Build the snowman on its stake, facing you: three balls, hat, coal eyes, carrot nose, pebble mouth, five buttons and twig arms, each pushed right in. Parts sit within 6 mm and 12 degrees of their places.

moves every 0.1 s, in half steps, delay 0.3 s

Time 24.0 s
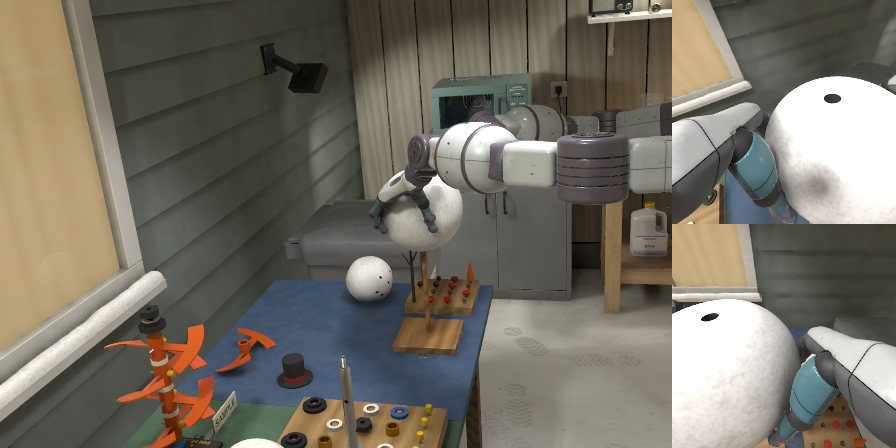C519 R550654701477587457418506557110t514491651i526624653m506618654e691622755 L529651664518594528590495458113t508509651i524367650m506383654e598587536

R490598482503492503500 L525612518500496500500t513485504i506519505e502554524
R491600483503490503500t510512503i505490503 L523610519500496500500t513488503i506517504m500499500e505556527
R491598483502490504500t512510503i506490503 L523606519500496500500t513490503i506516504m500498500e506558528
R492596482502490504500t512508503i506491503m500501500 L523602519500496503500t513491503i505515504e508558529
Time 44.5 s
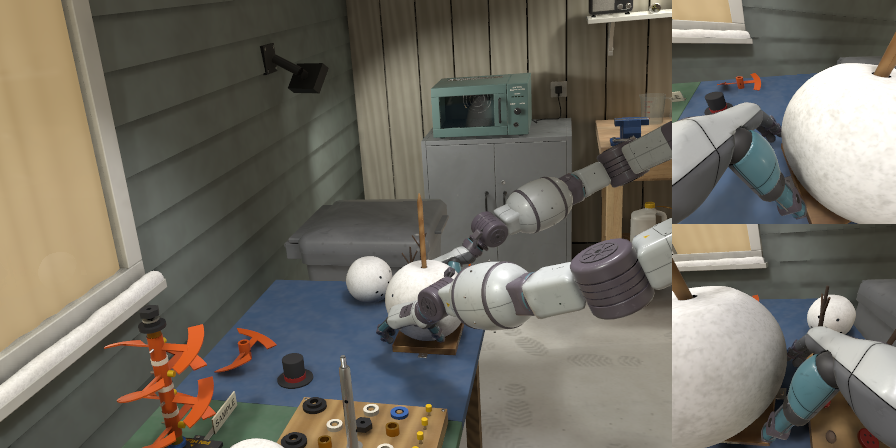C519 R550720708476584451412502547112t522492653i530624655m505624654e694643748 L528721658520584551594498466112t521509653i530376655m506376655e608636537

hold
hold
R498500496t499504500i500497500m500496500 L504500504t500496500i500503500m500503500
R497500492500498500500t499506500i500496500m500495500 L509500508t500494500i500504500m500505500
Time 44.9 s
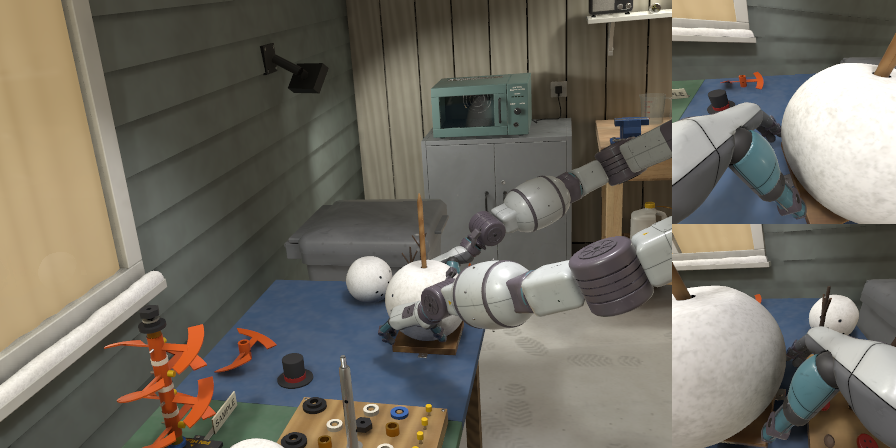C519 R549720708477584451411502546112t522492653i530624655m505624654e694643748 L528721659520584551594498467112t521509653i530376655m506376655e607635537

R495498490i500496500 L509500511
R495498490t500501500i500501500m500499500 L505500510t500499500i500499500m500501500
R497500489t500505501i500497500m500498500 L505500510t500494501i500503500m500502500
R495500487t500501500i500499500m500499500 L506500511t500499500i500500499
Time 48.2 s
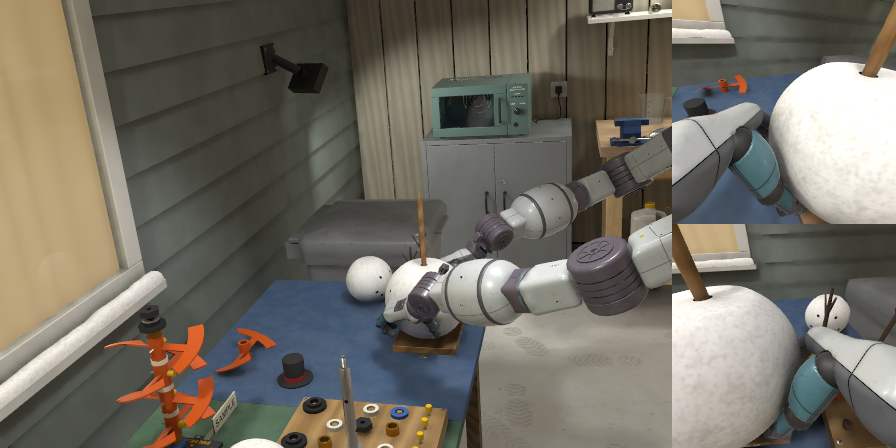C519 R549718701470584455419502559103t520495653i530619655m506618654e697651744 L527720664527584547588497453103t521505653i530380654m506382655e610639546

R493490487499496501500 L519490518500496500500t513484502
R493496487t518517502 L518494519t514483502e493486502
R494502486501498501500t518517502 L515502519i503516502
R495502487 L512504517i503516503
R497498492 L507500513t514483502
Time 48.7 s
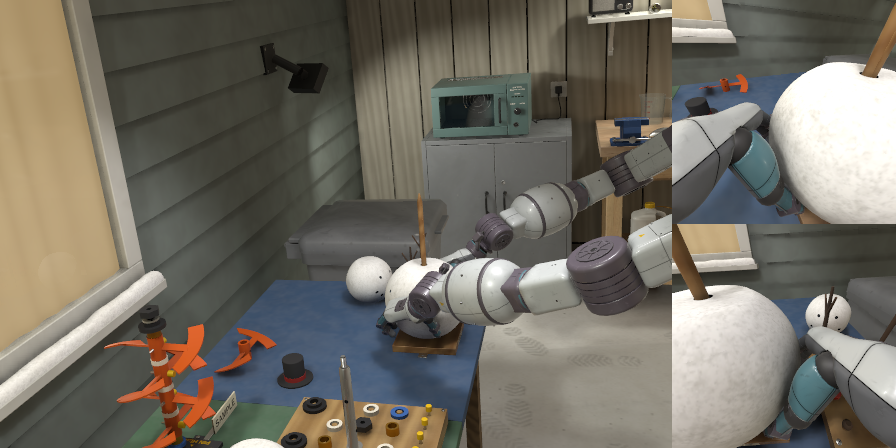C519 R549719702471584454418503557100t521497653i530617655m506618654e696650744 L527719664527584548589497455103t521504653i530380654m506382655e609638545

R500494497 L506496508
R500494500i502493501 L506496508i503515502
Rt513511501i502496501 L507494510i503513501
Rt512508500i501498501 Lt509488501
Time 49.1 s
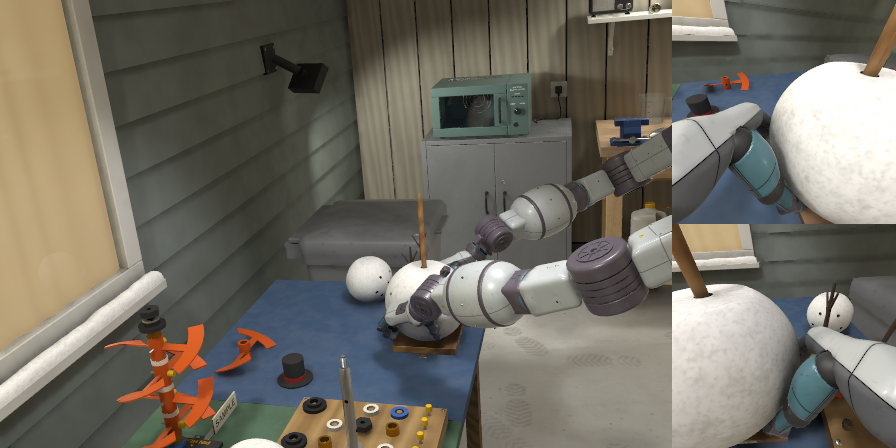C519 R550721702471584454417502556096t524500654i531614655m506618654e697650744 L527722663527584548589497455098t522501653i530383655m506382655e609639545

R496492493t511506500i500500501 Lt508489501i502510501
Rt510505500i500501500 Lt507490501
Rt509503500i500501500 Lt507491501i502508501
R497492497t508502500i500502499 L506492511t506492501i502507501
R499494501t508501500i500502499 L504492507t505493501i502507500
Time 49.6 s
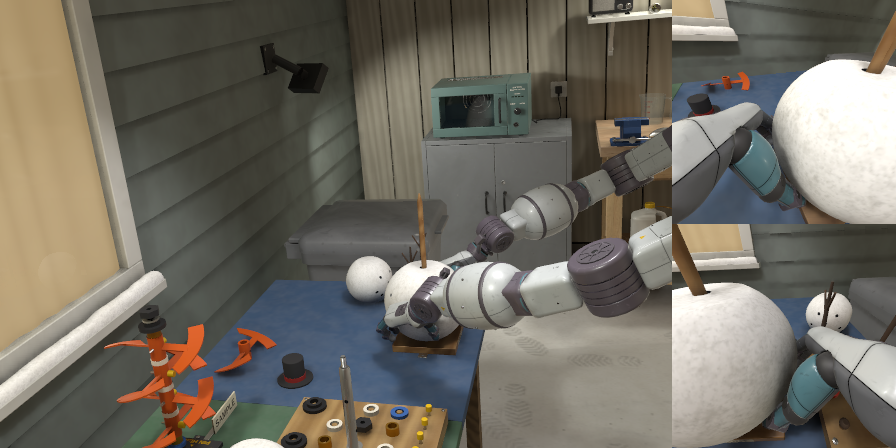C519 R550721703471584454417501556092t526504654i531614656m506618654e697650744 L527722662527584547589497455094t525498654i530386656m506382655e609640545

R503496506t507500500i500503499m500501500 L503494503t505494501i502505500m500499500
R506496511t506499500i499504500 L497496497t504495501i502504500
R508498515t503496500i499505500m500502500 L494498492t503500501i502500501m500496500
R509500520t500492500i499507500m500505500 L493500487t502505500i501498501m500494500
R508504515t497491499m500505500 L491500486t500508500i500495501
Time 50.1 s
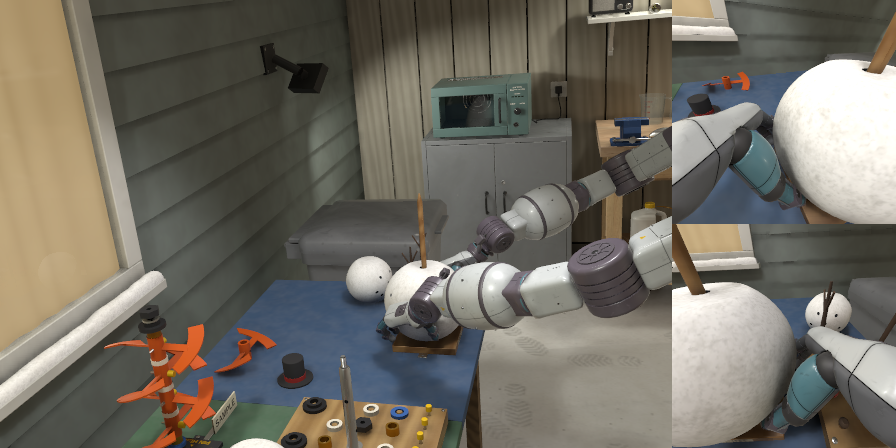C519 R551721704470584454417501556095t529502654i531617655m506619654e698650745 L527722662527584547589497455093t526497655i531387655m506382655e610640545

R505502510t493493499 Lt496509499i499491499
Rt493497499 Lt495507499i498492499
Rt494499500 Lt495504499
hold
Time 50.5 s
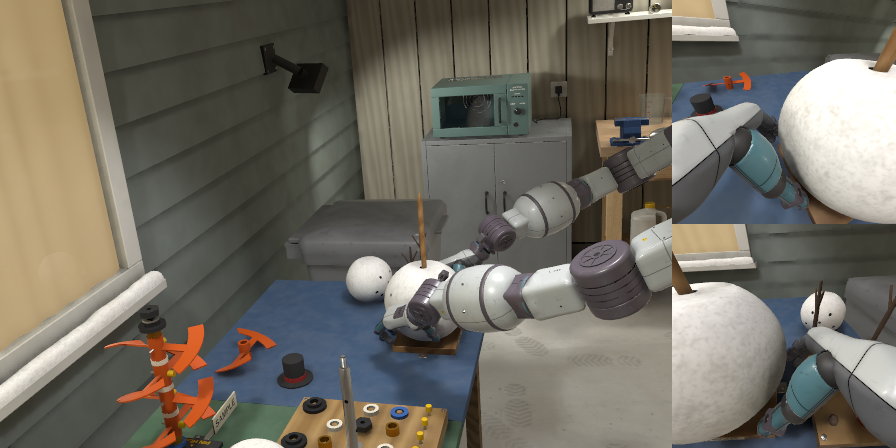C519 R553722706470584454418502557110t527493654i530624655m506623654e699648746 L526722660527584548589497455106t526505655i532381656m506376655e610641544

R497496500500498500500 L501498499499498501500
R487494505500490500500 L505496494499490501500
R476492508499482499500 L511492491501480501500e480458460
R475490509499482499500 L511492491501480501500e481456465
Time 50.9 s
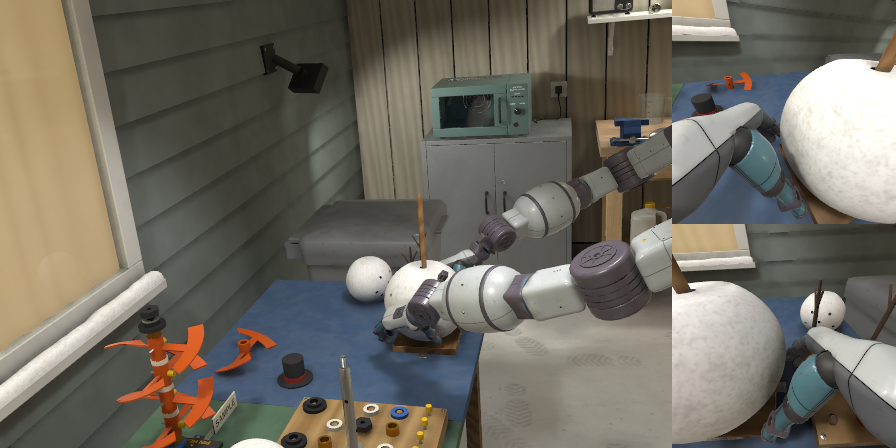C519 R553721706471584454417502556112t522492654i530624655m506624654e699648746 L526722660526584548589497455112t522508653i530376655m506376655e610641544

R482492508500486500500 L508494494500488500500e487466479
R493498504 L506498497500494497500e494486492
hold
hold
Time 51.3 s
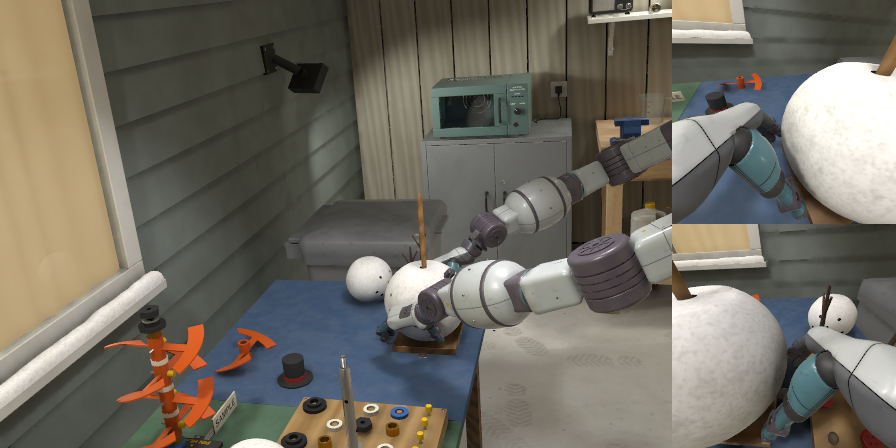C519 R549720708477584451412503547111t522492654i530624655m506624654e693642748 L527722658520584550594498466112t521508653i530376655m506376655e607634538

hold
hold
R497498497t500502500i500497500m500496500 L502496504t500498500i499502500m500503500
R496496493t500503500i500496500m500495500 L505492510t500496500i499503500m500505500
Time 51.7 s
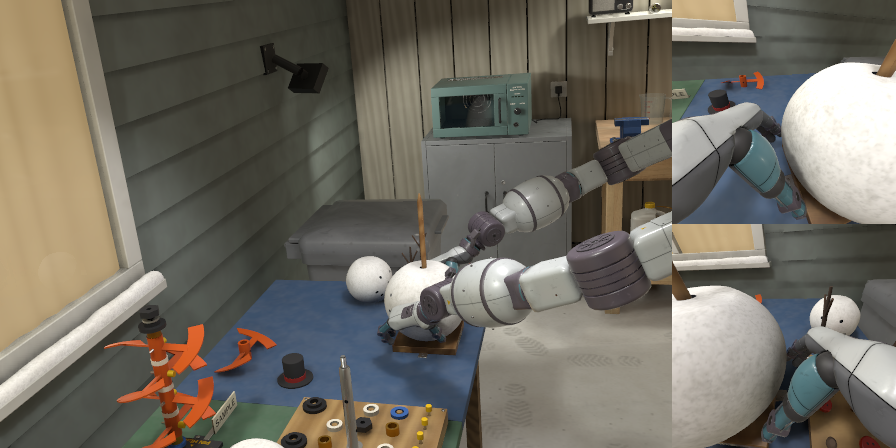C519 R549720708477584451411502546111t522492654i530624655m506624654e693642748 L528721658520584551594497467112t521508653i530376655m506376655e606633538

R495496490i500496500m500495500 L506494511
R498496490t500503499i500497499 L505496510t500496500i500503500m500504500
R497498489t500501500i500499500 L505500510m500502500
R494498489t500508501i500495501m500496500 L505498513501500501500t500496501m500502500
R493500487t500501500i500499500m500499500 L505498513t500501500i500498499m500501500
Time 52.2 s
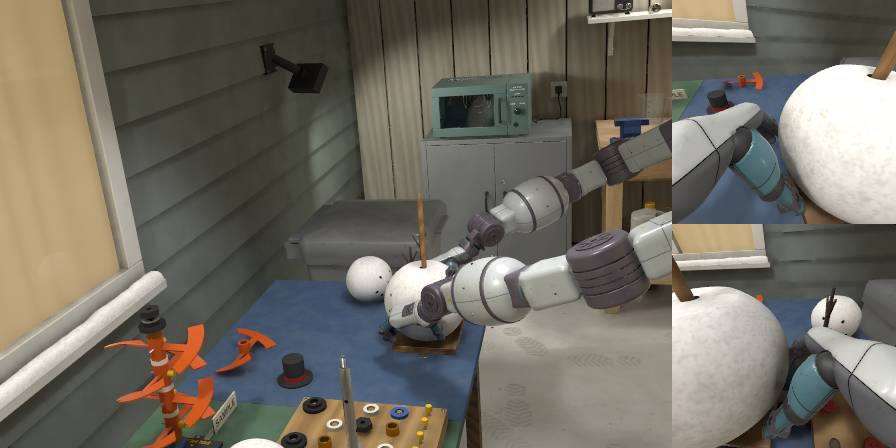C519 R548720707477584451411502546104t522495654i530620655m506619654e692643747 L528720660520584551594497467104t521504654i529379655m506380655e606632538

R494500489i500500499 L505500513t500501500
R494498486i500502499m500502500 L506498514t500495500i501502500m500502500
R494498486 L508498518t501488501i501508502m500504500
R494498483 L509496520t502486501i501510502m500504500
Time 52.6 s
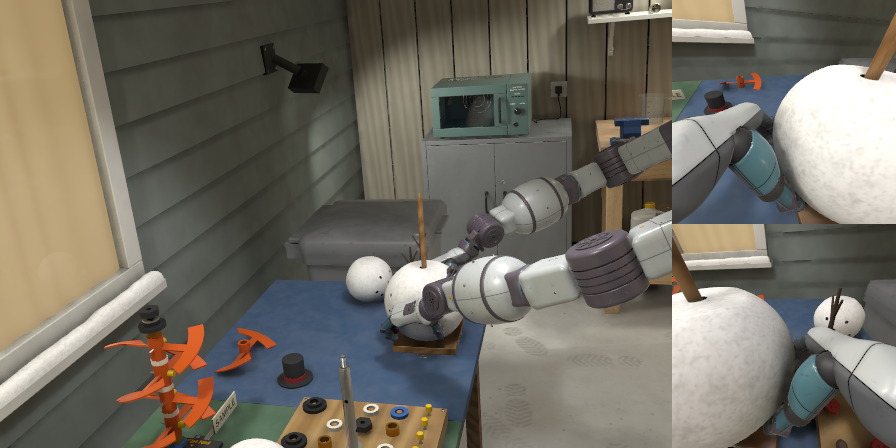C519 R547720704477584451411502546098t520498654i530616655m506617654e691645746 L529721662520584551594498467101t521502654i529380655m506382655e606633539

R492496482t504503500 L511496521t504490502i501508502
R494492483t506504501 L511492521t505495501i502506501m500499500
R495488487i504498501 L512488519t506499501i503504501
R497484489t509505502i504497502 L512484519t507501501i503503501m500497500
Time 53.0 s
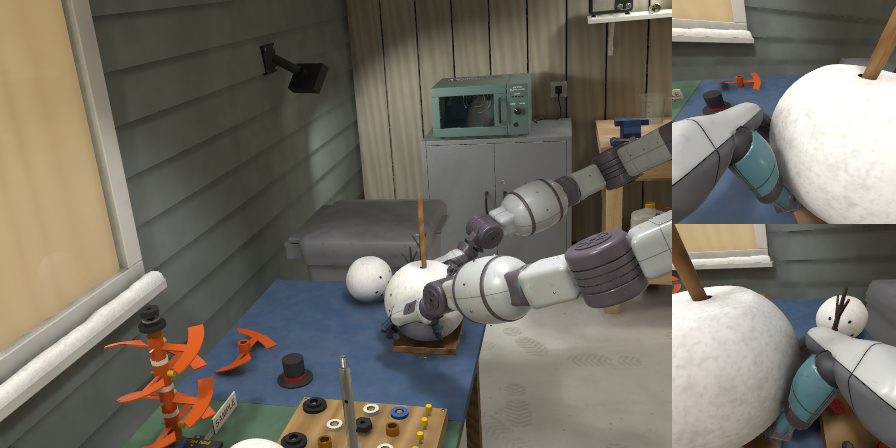C519 R546720703477584451411503546104t517495652i527620654m506618654e691646746 L529721663519584551595498468095t515498653i527379654m506386654e606633540

R497480489t511505502i505496502 L512482517499502501500t508501501i503502501
Rt512506502i505494502 L509482514t509501501
R497484486t514507502 Lt509496501i503505501
Rt515508502i505492501 Lt509492502i503508502m500501500
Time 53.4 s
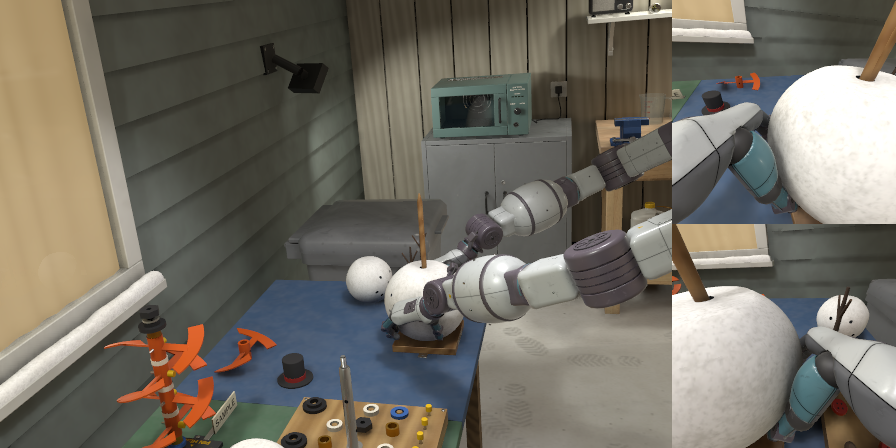C519 R546720703477584451411503546105t515495652i527622654m506618654e691646746 L529720664520583551595498467101t512502653i527377654m506384655e606632540

Rt515508502i505492501 Lt509490502i503509502m500502500
Rt516509502i505491501 Lt509492502i503508502
R500486486501504501500t517510502i505491502 L509492517500506500500t509495502i503506502m499500500
R507484481499514501500t517510502i505490502 L502490518499516499500t509497502i503505502m500499500
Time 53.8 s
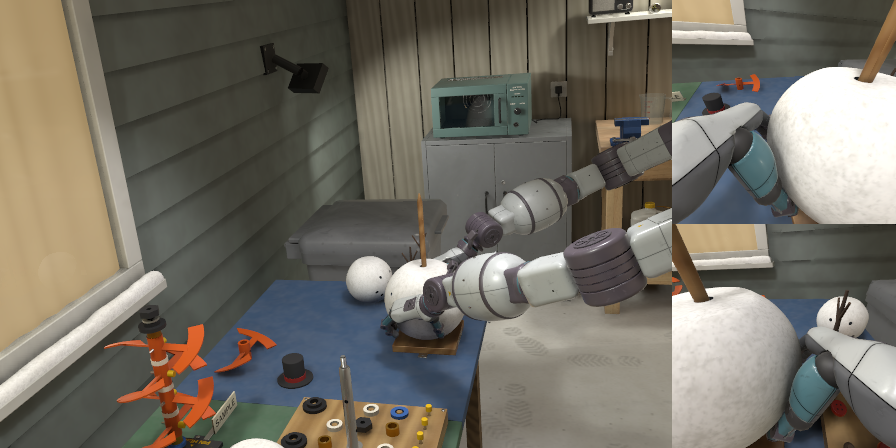C519 R546719703477584451411503546105t516495652i529622654m506618654e691645746 L529719663519584551594498467102t512502652i527377654m506384654e606632539

R512482478499520501500t517511502i505490502 L498488523497522500500t509499502m500498500
R512480478499522501500t518511502i504489502e519526488 L496486524499524501500i503505501
R507478481501518501500t518512502e511520491 L503490523500518500500t510494502i503507502
Ri504488502 L508492518500510500500t510490502i503509502m500502500
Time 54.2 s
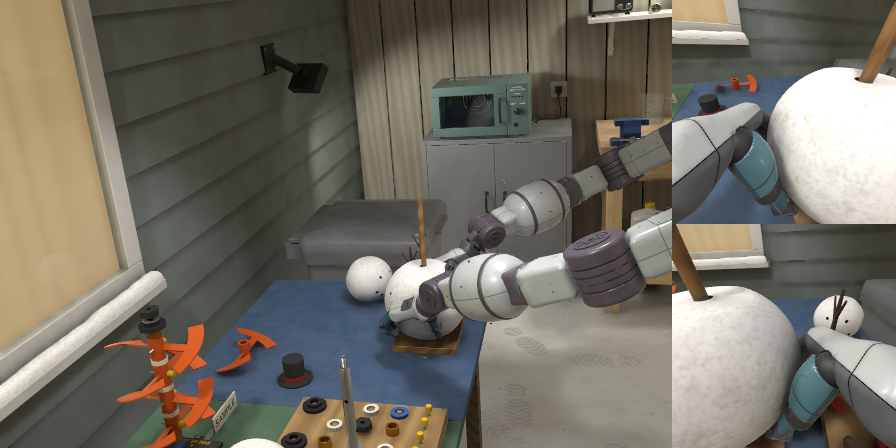C519 R548719702474584452415503553104t519495652i530621654m506618654e694648745 L528718664524584549592498460104t512504652i527375654m506384655e607634542

Rt518513502 L512496517t509485503i503512503m500503500
R493484487t518513502 Lt509487503
Lt509490502i503511502m500501500
Rt519514502i503489501 Lt510493502i503509502m500499500
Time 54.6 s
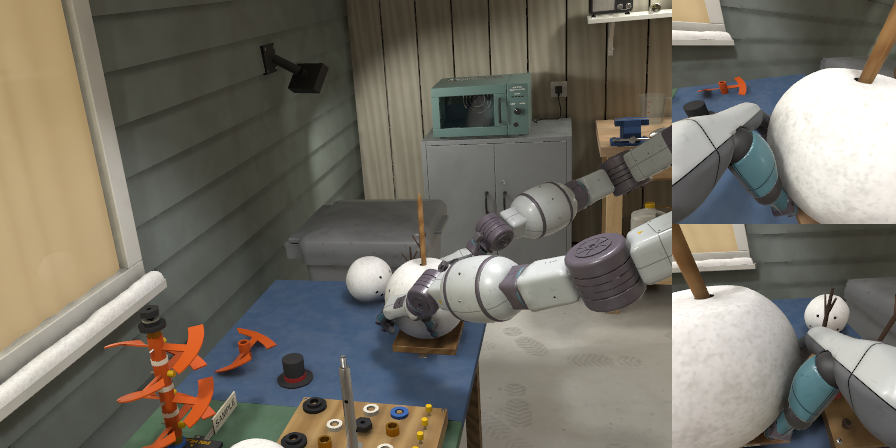C519 R549718701470584456419502559103t520496653i530619655m506618654e696650744 L527718665527583548588498453102t512502652i527375654m506385654e608637545

Lt510494502i503508502
Lt509497502i503505502m500498500
R493482490499498501500 L516496518499500501500t509498502m500498500
R490482493499496501500t519514501i503492501 L519498521499498501500t510498501i503505501
R490488493 L519502521499498501500t510495502i503507502e502500507
R493494490 L516506518t510490502i503510502m500502500e507512510
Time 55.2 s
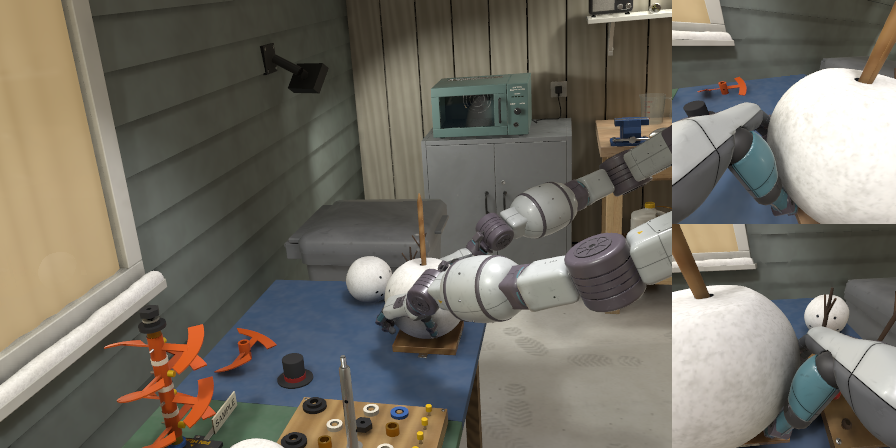C519 R550718701470584456419502559100t520497653i530617655m506618654e696650745 L527718665527583548588498453102t512503652i526376654m506384655e608637545

R496496493497500500500i503493501 L515508514
R496494496t519512501i503494501 L510506510t509492502
R497488500 L504500507t509494502i503508502m500499500
R500488500t518511501i502495501 L504498504t508497502i503506502
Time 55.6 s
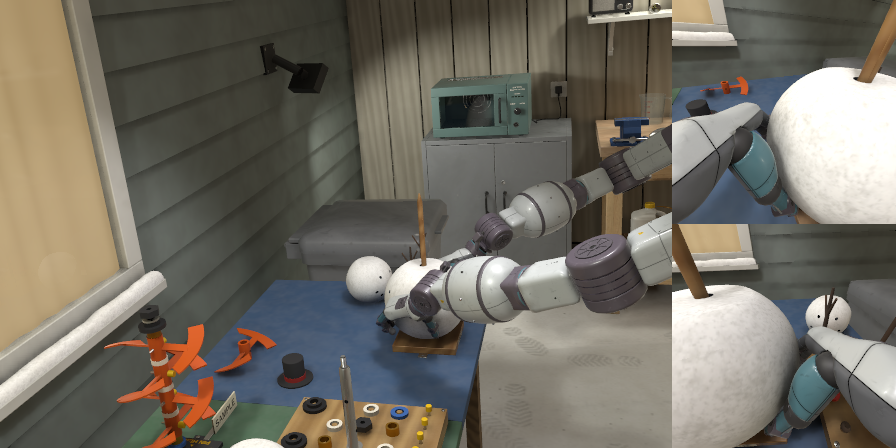C519 R550719702471585455418502557098t521499653i530616655m506618654e696649745 L527719665526584548589498455102t512502652i526375653m506384654e609639545

Ri501497501 L504498504t507499501m500498500
Rt514508501 Lt506500501i502504501
R494488497i500500501 Lt505497501i502505501
Rt513506500i500501500 Lt505494501i502506501m500501500
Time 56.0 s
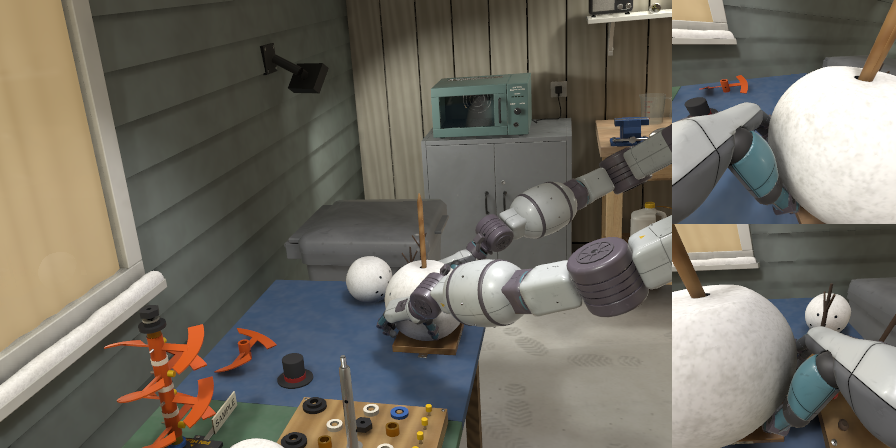C519 R551720703471584455417502556094t525501654i532613655m506618654e697649745 L527720664526584548589498455101t515501653i528376654m506384655e609640545

Rt512505500i499502499 Lt504492502
R494488497t511505500i499502499 L504496504t504494501
R496490502t510504500i499503499 L501498501t504496501
R502492507t510503500i499503499 L500498497500500500500t502499500i501502501
R505494513t509503500 L497500492t500501500i500499500
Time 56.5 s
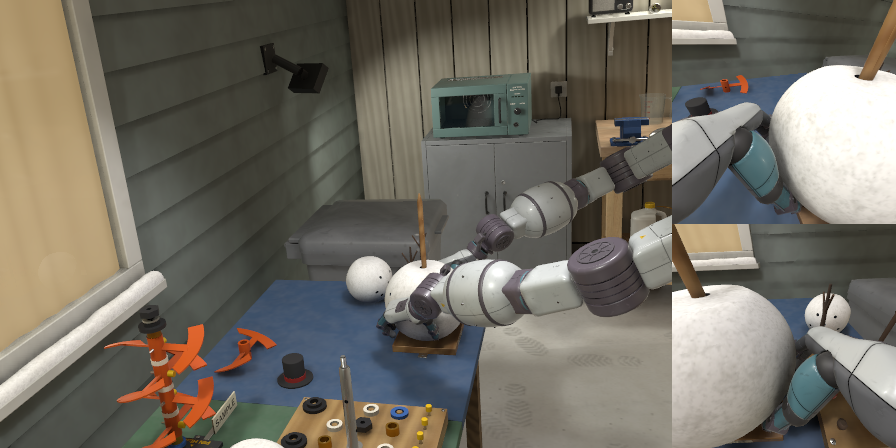C519 R551720703471584455417502556095t525501654i531615655m506618654e697648746 L527720664526584548589498455100t516501653i528378654m506384655e609640545

R506496517t506500501i499504500m500503500 L493502487t499502500m500499500
R508498518t504496501i500507500m500506500 L490504482t499502500
R508500515t500494500 L490504485t501504500i500497500m500494500
R503500508t494493499i500503500 Lt503506500i500497500m500492500
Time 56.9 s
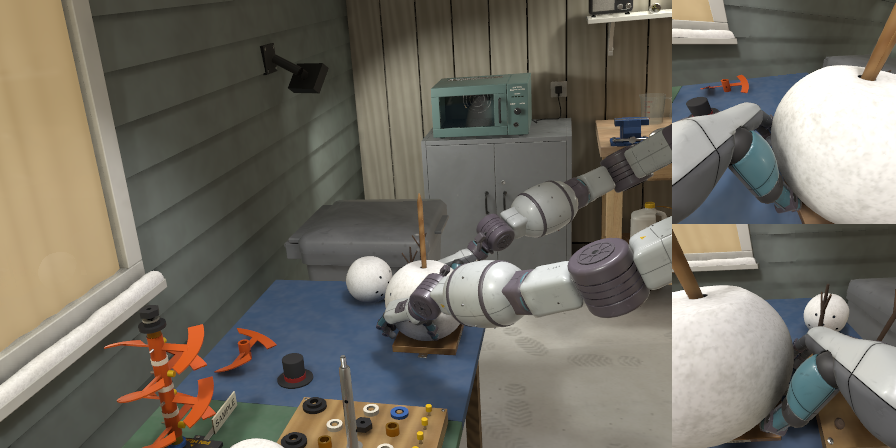C519 R551720705471584455417502556098t530500654i530618654m506618654e698647746 L527720663526584548589498455099t517500653i529378654m506384655e610640545

Rt490495499 L497498497i501499501
Rt491497499 Lt503503500
Lt502501500
hold
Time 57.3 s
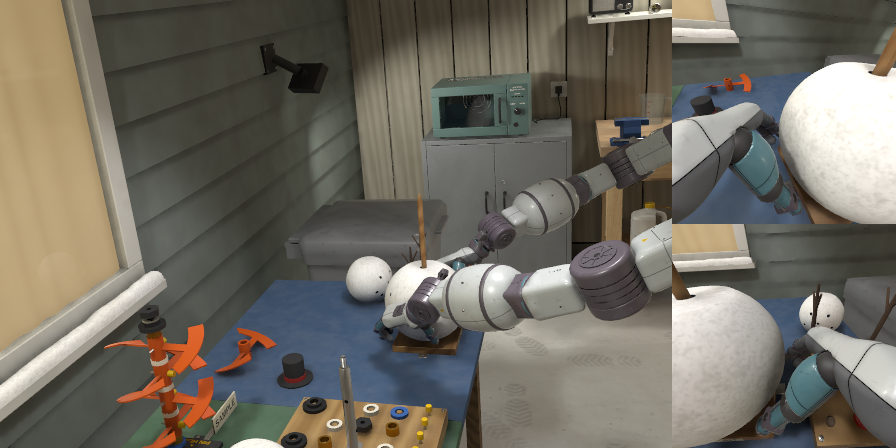C519 R553720707471584454418502557110t529494654i530625654m506624654e698646747 L525721661526584548589498455110t518506653i529375654m506378655e610641544

R494498500500496500500 L500498497500496500500
R490500502500494500500 L500498494500494500500
R489498503499494501500 L501498493500494500500
R494500500500496500500 L501498496500496500500
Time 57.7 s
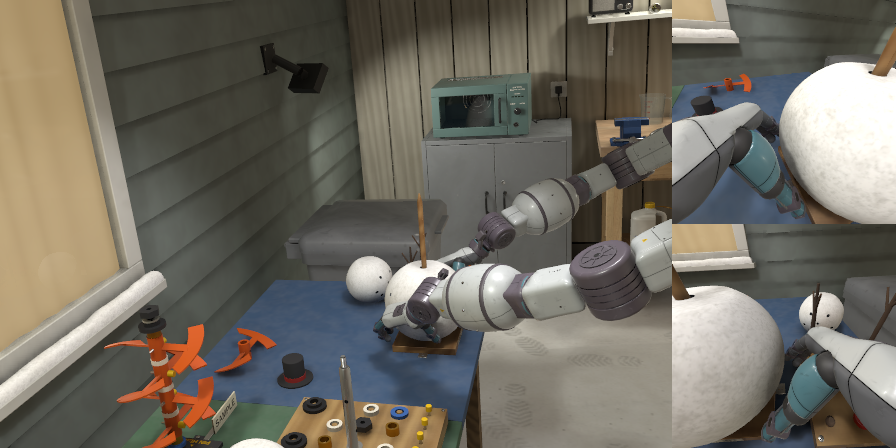C519 R553720707471584454418503557112t522492653i530624655m506624654e698646747 L525721660526584548589498455112t521508653i530376655m506376655e610641544

R496498502
R497498500500498500500
hold
hold
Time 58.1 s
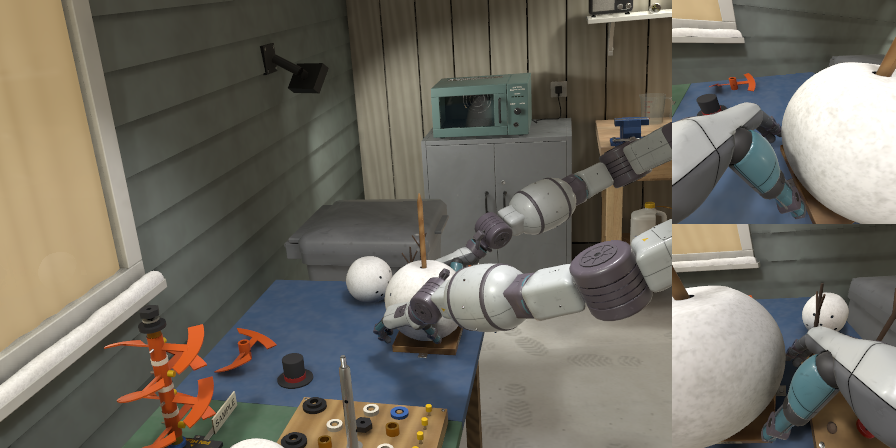C519 R551720707473584453416502554112t522492653i530624655m506624654e696645747 L525721659524584549591498458112t521508653i530376655m506376655e609639542

hold
R500498494t500504500i500496500m500496500 L504500504500498500500t501498500i500502500m500503500
R498496490t500506500i500495500m500495500 L507500507t501496500i500504500m500505500
R497498489i500495500m500495500 L509500508
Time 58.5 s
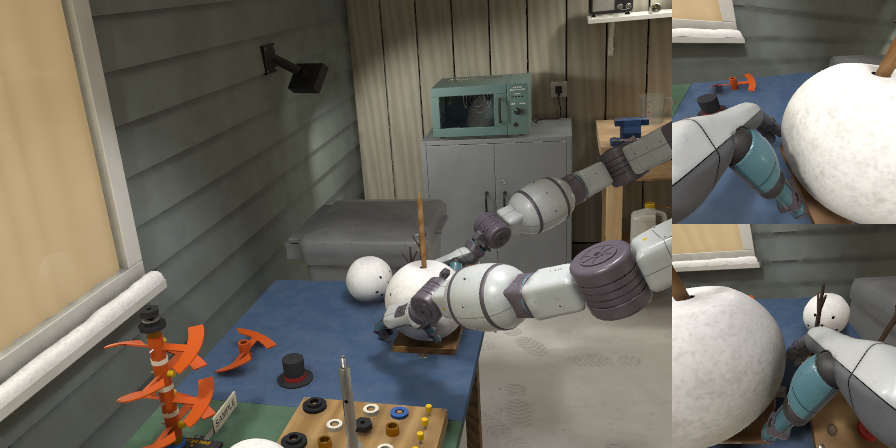C519 R551720707473584453415503553112t522492653i530624655m506624654e696644748 L526721659524584549591498458112t521508653i530376655m506376655e609640542

R495498490t500503500m500499500 L504498507t500497500i500503500m500503500
R494500489t500509501i500494501m500496500 L505498510t500499500i501500500m500501500
R493498487t499500500i500499500m500499500 L505498513t500492501i500504501m500503500
R493500487 L506498514t500499500i500501500m500501500e497492509
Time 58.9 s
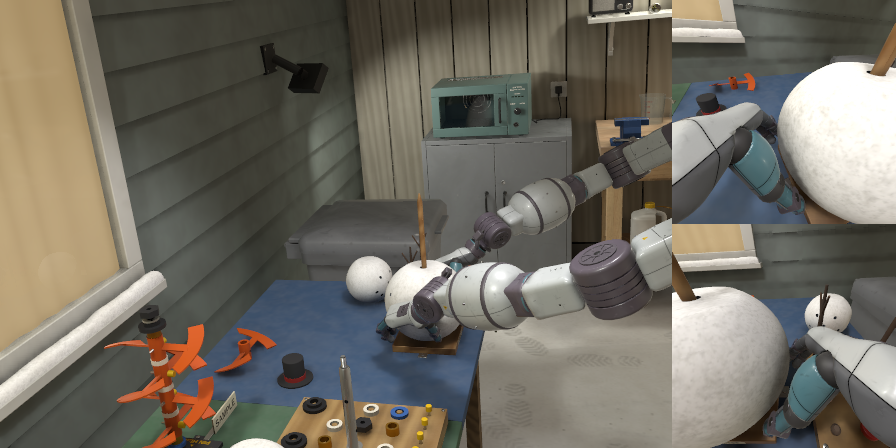C519 R550720706473584453415503553101t522498653i530619655m506619654e696645747 L527721661524584549591498459103t522504654i530380655m506381655e609639542

R493498487 L507498513t500497500i500502500m500501500e497492509
R493498487t501497500 L509498514t500494501i500504501m500502500e499494507
R493498487t502499500i500501500 L509498517i501505501e500498508
R494498486 L510498518t502494501i501505501e499498510
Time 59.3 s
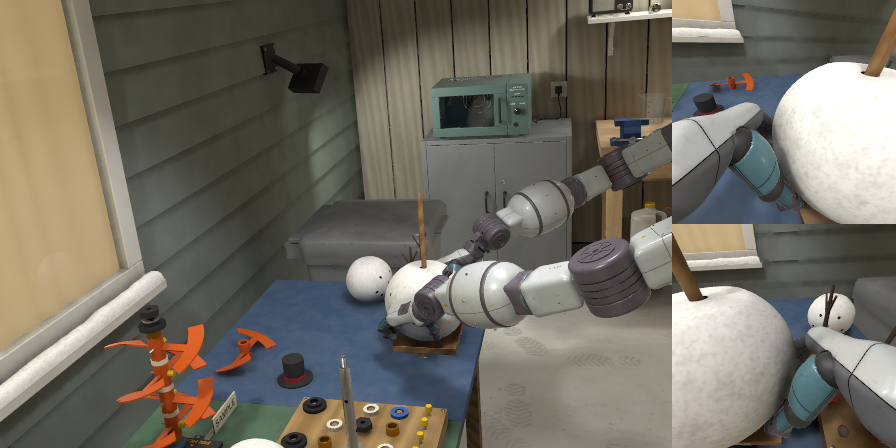C519 R549720703473584453415503553100t520498653i530617655m506618654e694647746 L528721663524584549591498460099t520501654i529381655m506383655e609638543

R492496485t504502500 L513496521t504496501i502505501e499498510
R494492486t505503501i503498500 L512492519i502504501e499496507
R495488487t507504501 L513490518t506498501e497494506
R497484489t508505502i504497501 L512484517i503504501m500499500e496490504
